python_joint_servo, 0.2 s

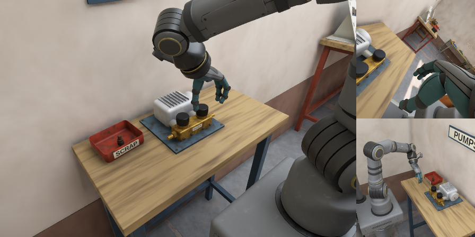R joints -62 -3 -36 119 -33 86 131, 349 29 1023, 1 0 -100, -10 -100 0, 61, tips 13 3 104, 18 76 105, 4 76 105. Torso joints 534. Base. Camera 15 385 1325, 64 -50 -59, -62 -78 -1
arm.servo_j([-1.083, -0.054, -0.629, 2.073, -0.570, 1.502, 2.287])
arm.gripper.move(0.061)
arm.move_thumb(0.013, 0.003, 0.104)
arm.move_index(0.018, 0.076, 0.105)
arm.move_middle(0.004, 0.076, 0.105)
torso.move(0.534)
base.move(0.000, 0.000, 0.000)

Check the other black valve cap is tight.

finish()
